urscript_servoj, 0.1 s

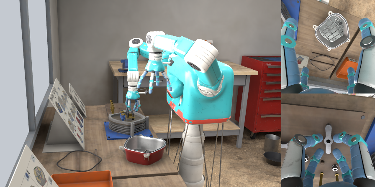R joints 95 70 -110 135 82 -60 32, 316 -257 870, -1 -1 -100, 63 78 -2, 31, tips 0 -22 124, 22 0 123, 0 22 123, -22 0 124. L joints 115 81 -76 129 -53 93 -132, 299 240 1140, -1 1 -100, -90 43 1, 126, tips 0 73 123, 73 0 123, 0 -73 123, -73 0 123. Torso joints 428. Base. Camera 600 1528 1469, -18 -95 -26, -98 17 3
servoj([1.6560, 1.2173, -1.9263, 2.3551, 1.4241, -1.0407, 0.5521]) # right
rq_move(192) # right
set_thumb([0.000, -0.022, 0.124]) # right
set_index([0.022, 0.000, 0.123]) # right
set_middle([0.000, 0.022, 0.123]) # right
set_ring([-0.022, 0.000, 0.124]) # right
servoj([2.0153, 1.4119, -1.3317, 2.2428, -0.9242, 1.6317, -2.3071]) # left
rq_move(0) # left
set_thumb([0.000, 0.073, 0.123]) # left
set_index([0.073, 0.000, 0.123]) # left
set_middle([0.000, -0.073, 0.123]) # left
set_ring([-0.073, 0.000, 0.123]) # left
set_torso([0.428])
set_base([0.000, 0.000, 0.0000])

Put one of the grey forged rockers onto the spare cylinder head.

servoj([1.6424, 1.2099, -1.9309, 2.3530, 1.4036, -1.0343, 0.5634]) # right
rq_move(191) # right
set_ring([-0.022, 0.000, 0.123]) # right
set_base([0.000, 0.000, -0.0002])
